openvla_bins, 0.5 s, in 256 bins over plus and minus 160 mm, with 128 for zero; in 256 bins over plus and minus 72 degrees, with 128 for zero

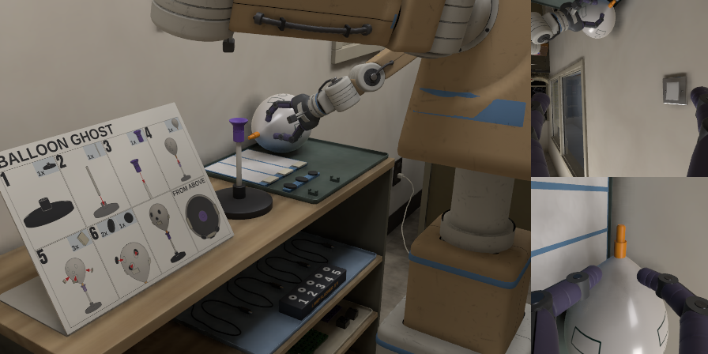R 23 -133 1588, -69 28 67, -42 -91 -6, 32, tips 0 -24 146, 0 24 147. L -56 -277 1091, 0 7 100, -100 0 0, 126, tips 0 75 146, 0 -74 147. Base. Camera 560, 0 -93 -36

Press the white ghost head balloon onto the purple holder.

110 135 145 127 126 128 64 128 128 128 128 128 128 128 128 128 128 128 128 255 128 128 128 128 128 128 128 128 128
